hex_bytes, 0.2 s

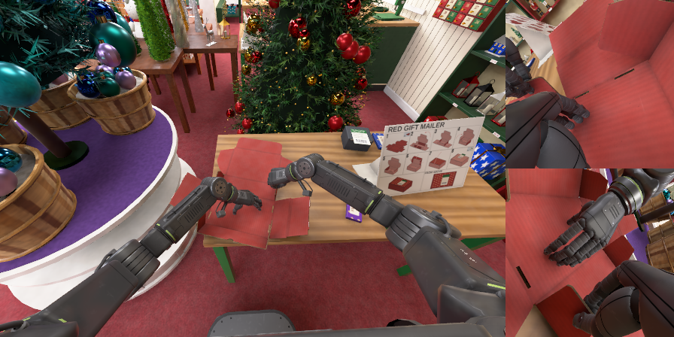R 92 609 441, 6 94 32, -100 5 4, 0, tips 16 32 104, 17 43 105, 5 41 103, -10 38 102, -23 40 92. L -22 673 368, 4 100 2, -98 4 -20, 81, tips 13 11 102, 18 -89 104, 5 -90 105, -11 -90 102, -23 -88 86. Base. Head -3 49. Camera 687, 0 75 66, 100 0 0

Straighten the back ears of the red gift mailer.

87080F7B682B742899FFF7FE7EB8118078188167F282C8288008008008008008008008008008008008001938057E57FE800800800800800800800800800800800800800800800800800
